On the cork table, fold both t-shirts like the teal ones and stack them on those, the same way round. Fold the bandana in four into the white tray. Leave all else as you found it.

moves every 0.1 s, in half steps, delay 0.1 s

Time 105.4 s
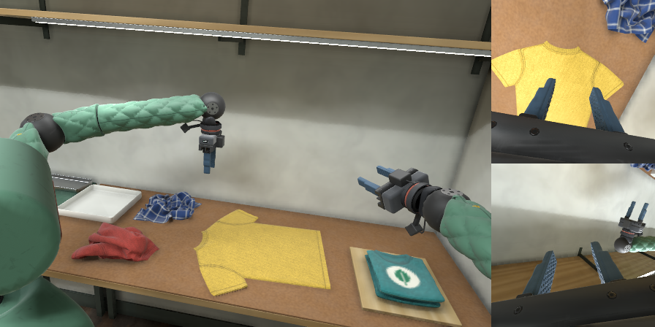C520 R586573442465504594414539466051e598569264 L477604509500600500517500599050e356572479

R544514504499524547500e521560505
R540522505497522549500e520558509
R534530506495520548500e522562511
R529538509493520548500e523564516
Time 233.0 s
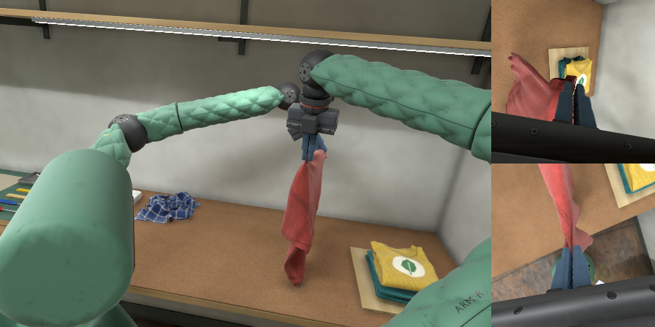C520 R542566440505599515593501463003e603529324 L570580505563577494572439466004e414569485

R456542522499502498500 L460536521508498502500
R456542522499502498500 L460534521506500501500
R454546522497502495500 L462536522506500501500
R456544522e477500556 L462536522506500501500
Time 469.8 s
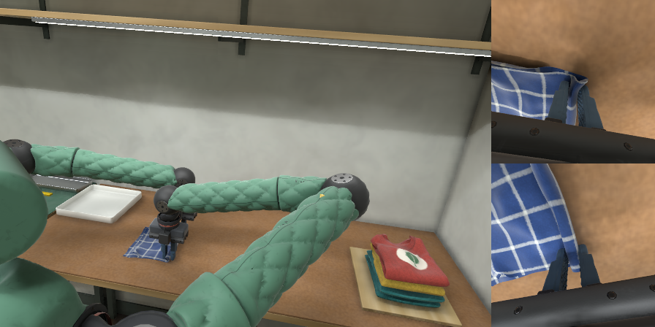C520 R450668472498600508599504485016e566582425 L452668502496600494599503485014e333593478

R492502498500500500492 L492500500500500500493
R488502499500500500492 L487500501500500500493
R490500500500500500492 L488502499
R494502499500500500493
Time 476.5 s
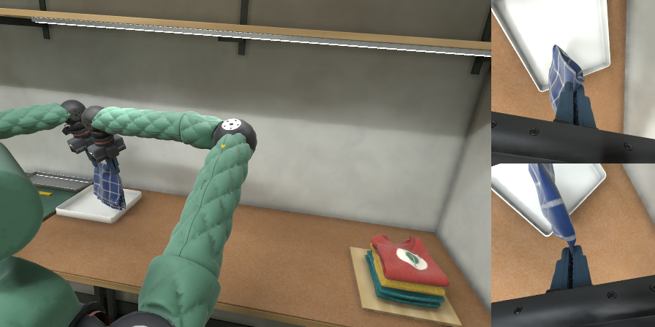C520 R390619526512595528560471574003e498560454 L366621544523595519558471576002e264583445

R488498544507478497500 L476498523507478497500
R488498544507480497500 L478498524507478497500
R488498544507480497500 L478498524507478497500
R486498544507478497500 L478498524507478497500
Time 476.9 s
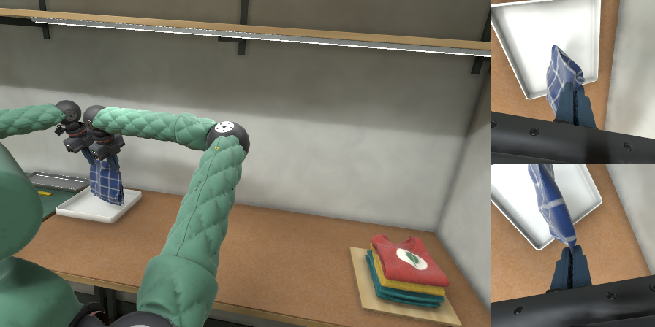C520 R387619536509594533547467582003e494563456 L360621549521594527545466583002e262583443

R488498544509480498500e472522514 L480498524507480497500
R488498542509480498500e470520514 L478498524507480497500
R488498542507480497500e470524514 L478498522506478499500
R486500544506478499500e468530515 L478498522507478497500
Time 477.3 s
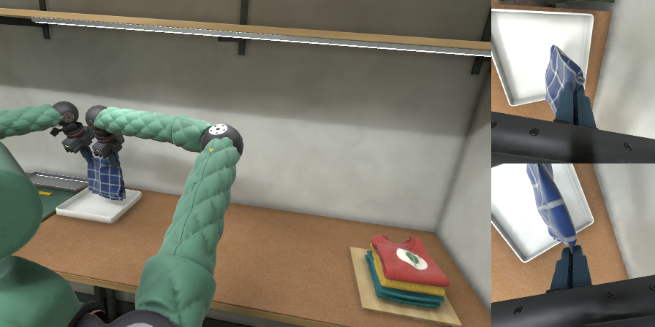C520 R384620546506592539534462586003e490565458 L355621555519592534531461587002e261583442

R486500540506480499500 L480498522507480497500
R493498523 L487498513504488499500
hold
R503494497502500500500
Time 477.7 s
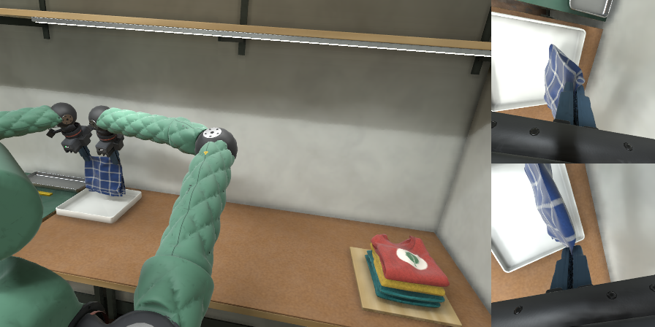C520 R381621554501591542522459588003e486568460 L351622560515590540519458589002e260584442

hold
hold
hold
R504498499
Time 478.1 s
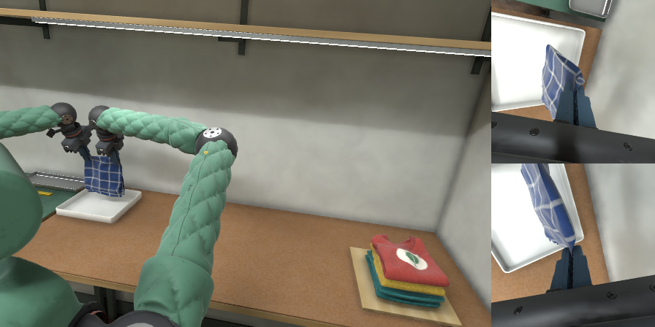C520 R381620554501590543522458588003e486568459 L351622559515590540519457588002e260584442

R507496497 L505496497
L505496497
hold
hold
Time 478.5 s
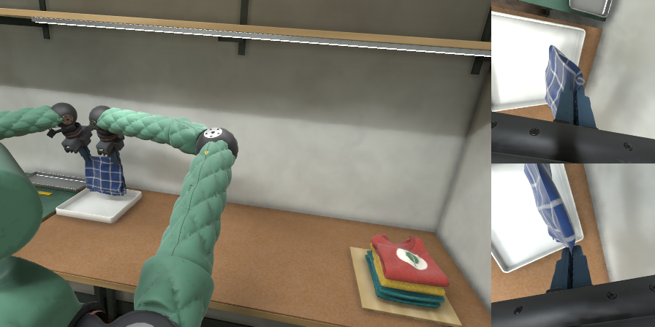C520 R382620554501590543522458588003e487568459 L351622560515590540519458589002e261584442

hold
hold
hold
hold
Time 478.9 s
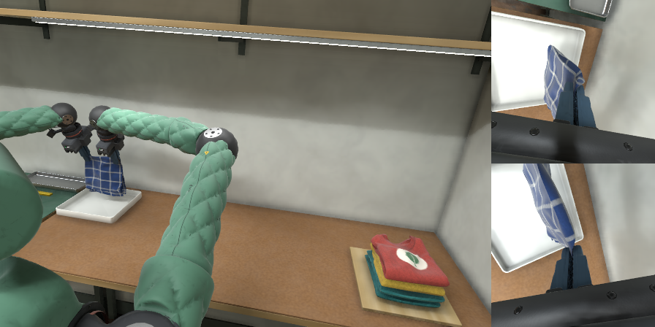C520 R381620554501590543522458588003e487568459 L351622560515590540519458589002e260584442

hold
hold
hold
hold
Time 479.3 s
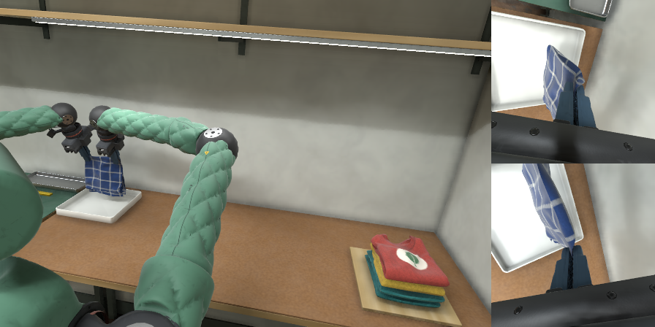C520 R381620554501590543522458588003e487568459 L351622560515590540519458589002e261584442

hold
R504504519 L502504519e522502522
R503512542 L503510542
R504518552 L502516554
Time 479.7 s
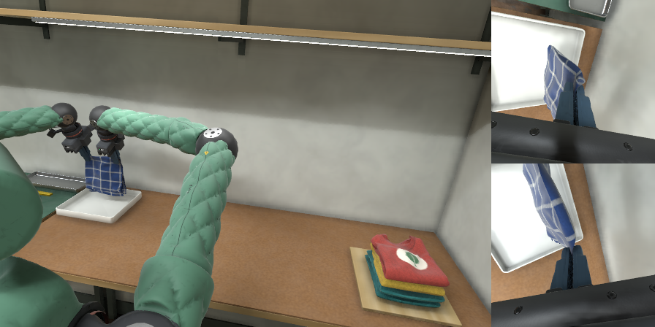C520 R382621555501590543522458588003e486569460 L351622561515590540519458588002e261583443

R503518550 L503516550
R504514536 L502514535
R505512524 L503512521
R505514515 L505512515
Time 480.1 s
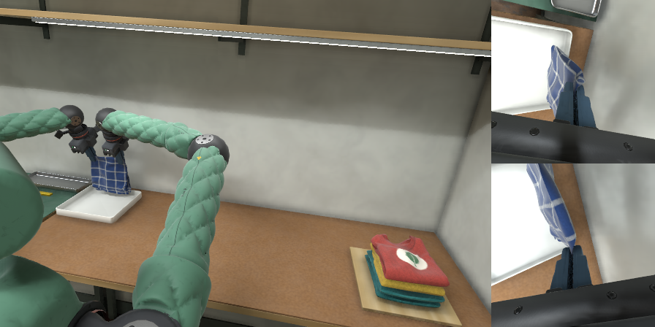C520 R382625566501591542522459588003e481574462 L352627572515591540519458589002e267585448

R505516514 L505514515e524512522
R504516509 L504516509
R503512503 L502514500
R501510496e482518506 L501510496
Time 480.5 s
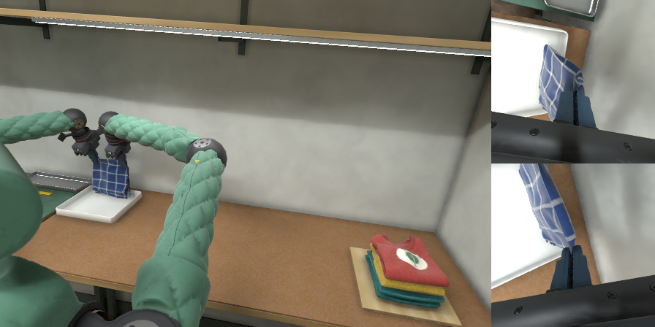C520 R382629569501591542522458588003e479577463 L352630575515590540519458589002e269586450

R501510494e485516505 L501508494
R501510488502500500500 L501508488502498500500
R501510480504500499500 L499508479504498499500
R500508475504500499500 L497506477506500499500
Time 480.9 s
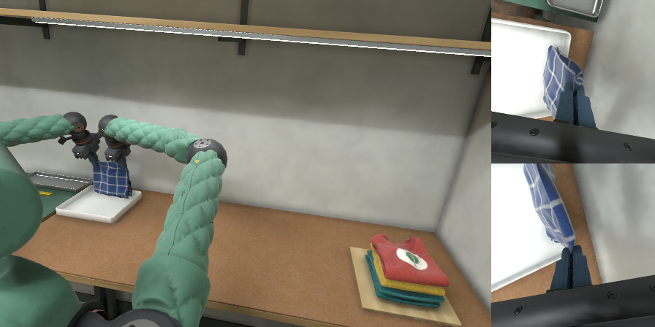C520 R382632568501590543522458588003e480577463 L352634574515590541519457588002e268587450

R498506475504500499500 L498506475504500499500
R498508473504500499500 L498508473504500499500
R499510469504500499500 L497510470504502499500
R499510469504502499500 L497512470504502499500
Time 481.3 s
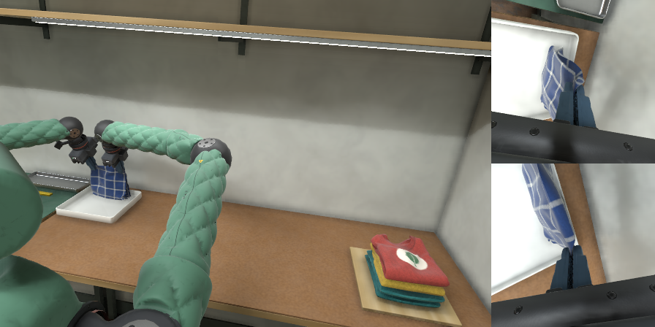C520 R381634563502589546522454586003e483577463 L351636569515588544518454587002e263589446

R497510470506502499500e496504501 L499512471504500499500e488510491
R498512473 L496512472504500499500
R500512475504500499500 L497510477504502499500
R499514477504502499500 L499512479504502499500
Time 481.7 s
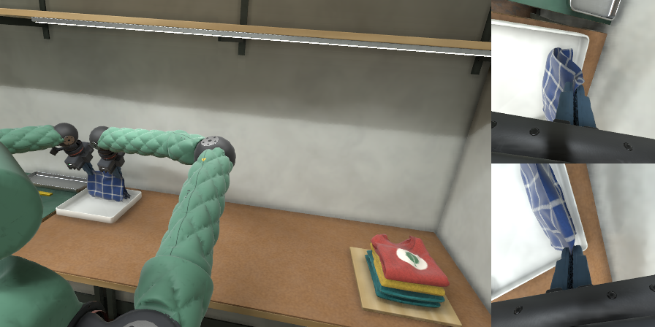C520 R380637558503587550522451584003e486575462 L350639563516587547518451585002e258590442

R499514477504502499500 L498512481504500499500
R499514477504500499500 L499512479504500499500
R501512478504500499500 L499510477504500499500
R499514477504502499500 L499512477504500499500
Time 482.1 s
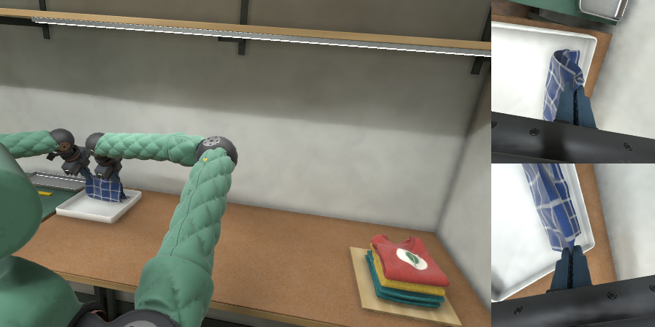C520 R380641553504585552522448583003e487575462 L350642560517585550519448583002e255592439

R499516479504502499500 L499514479504500499500
R499518477504500499500e491510504 L499518479506502499500
R499516479504500499500 L499516479
R499516477504502499500 L499516479504500499500
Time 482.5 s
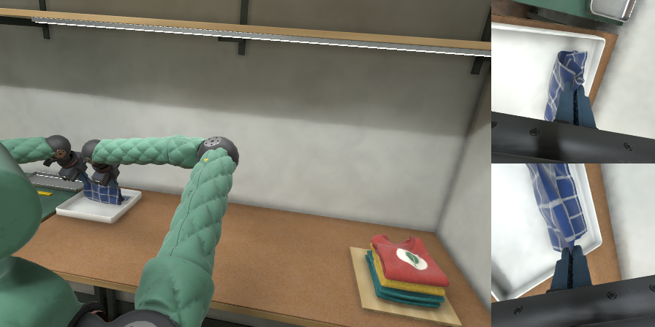C520 R379645549505583555523445581003e488574462 L349646555518583552519445581002e251595436

R499518477504502499500 L499514479504500499500
R499518479504500499500 L499516479504500499500e493510494
R498518481504500499500 L498518481504500499500
R498518481504500499500 L498518481506502499500
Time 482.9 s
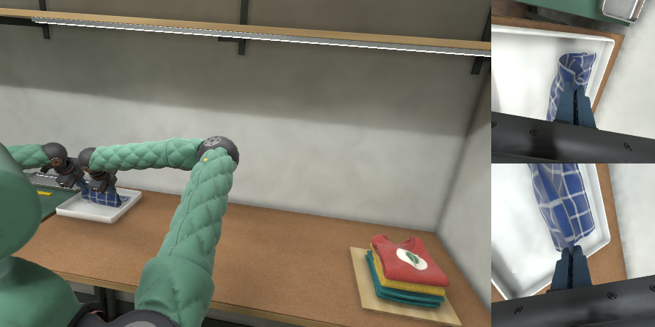C520 R379649545506581558523443579003e488575462 L349650551519581555518442579002e248597433

R501520480504502499500 L498518481
R499520479506502499500 L498518481504500499500
R499520479 L498518481504500499500
R499522479504500499500 L498520481506500499500
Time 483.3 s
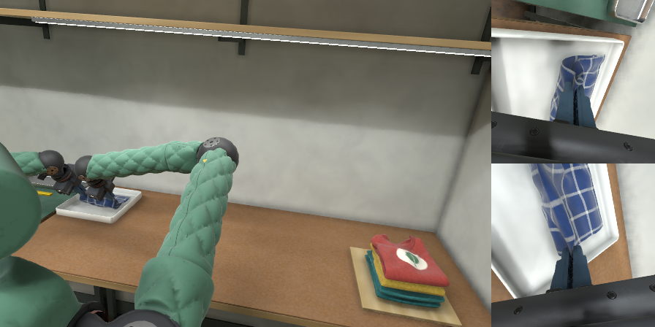C520 R378654541507579561523440576003e488576462 L348655548520579557519439577002e246599430

R501524480504502499500e482514506 L501522480506500499500
R499524479506502499500 L499524479504502499500
R498522481 L498522481504502499500
R499514485502500499500 L499512487
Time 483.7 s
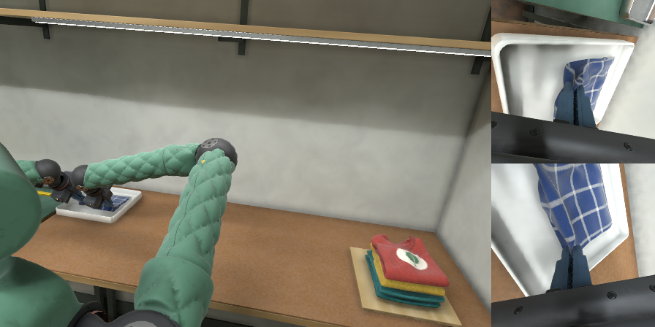C520 R377660537508577563523437574003e487576462 L347660544520577560519437575002e243602427

hold
L502496499
hold
hold
hold
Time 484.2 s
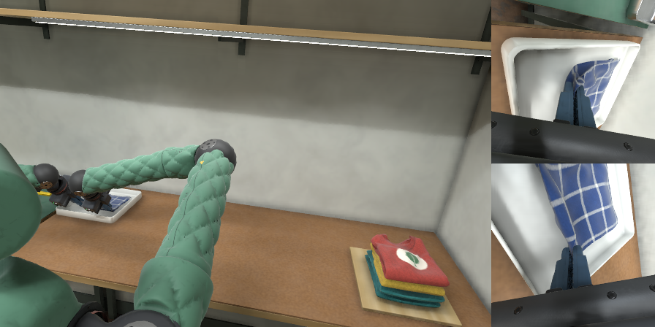C520 R377662536508576564523436573003e486577463 L347662543521576561519436574002e242604426

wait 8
R502496499500500502519 L501496496500500500519
R503496497 L501496496498500500500
R503496497498500500500
R501496496496500499500 L503494497496500501500
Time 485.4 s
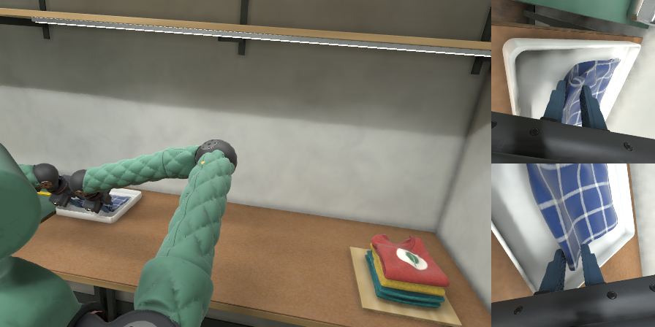C520 R377662536508577564523437574022e487577463 L347662543521577560519436575021e242604426

R500496492493500503500 L500494492493500503500
R499494487489498504500 L499494487489500502500
R499492485487498503500 L500494484487498503500e511488513
R500492484487498503500 L500490484487498503500
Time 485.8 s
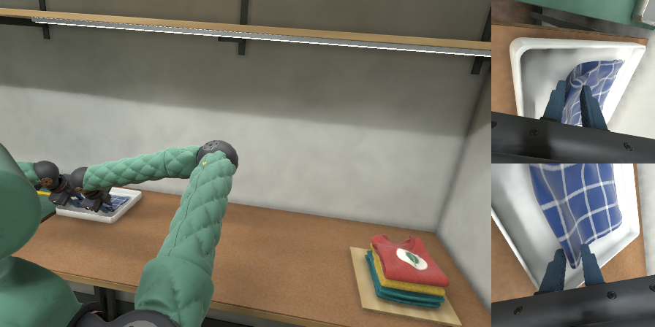C520 R377661534507581559523442578022e488578463 L347662541520581556519441578021e242603426

R500490484485498505500 L500488482485500505500
R500484484483498504500 L498484481483500504500
R500482484481498504500 L498480481481498504500
R500480484481496504500e499512504 L498478481481498504500
